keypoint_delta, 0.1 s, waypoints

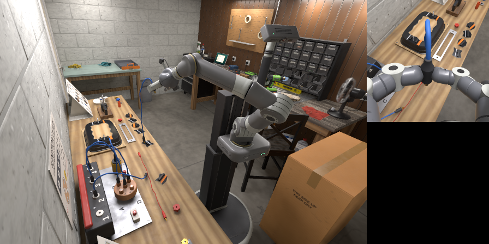R -140 352 968, -68 59 43, 53 0 85, 9, tips 0 -18 157, 30 94 176, 0 14 160, -30 95 177. Base. Camera 867, 3 49 87, 100 -5 0

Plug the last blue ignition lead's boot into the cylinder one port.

R500500500505500508495500493t500517489i500500500m500472482r500500500 B501500500
